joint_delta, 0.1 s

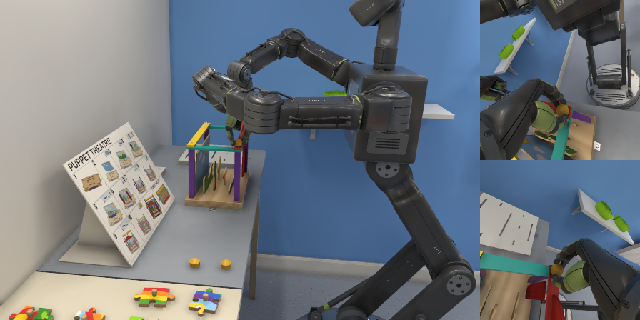R joints 118 33 -122 100 102 -108 166, 441 -261 1028, 0 -1 -100, -34 -94 1, 19, tips 15 29 124, 24 63 125, 6 63 125, -10 43 56, -22 42 51. L joints 89 17 -81 73 124 -94 -82, 441 10 1028, -1 1 -100, 78 63 0, 19, tips 15 -29 124, 24 -62 125, 6 -64 125, -10 -43 56, -22 -41 51. Torso joints 430. Base. Camera 303 1310 1413, 10 -94 -32, -99 -11 2

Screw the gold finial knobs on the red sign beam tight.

R501503500505495502493485t500504499i500498499m500498499r500500500l501500501 L500505502507498508508486t500497499i500501499m500502499r500500500l500500500 B500500500
